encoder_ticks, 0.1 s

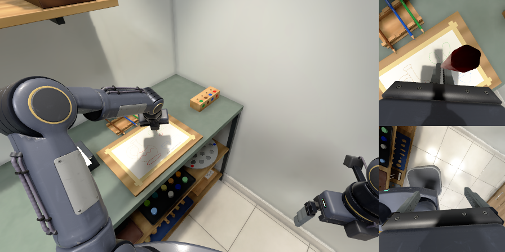R joints -16 -21 -8 125 -23 80 13, 241 -271 165, 0 0 -100, 0 -100 0, 110. L joints 2 28 5 96 -48 43 52, 557 271 72, 35 16 -92, 38 -93 -2, 6. Torso joints 450. Base. Camera 51 16 626, 69 14 -71, 20 -98 0
1868,1804,1954,3476,1784,2955,2198,110,2075,2369,2102,3144,1501,2541,2641,6,450,0,0,2048

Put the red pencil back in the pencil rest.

1868,1804,1954,3476,1784,2955,2199,110,2166,2373,2173,3087,1603,2609,2385,0,450,0,0,2048
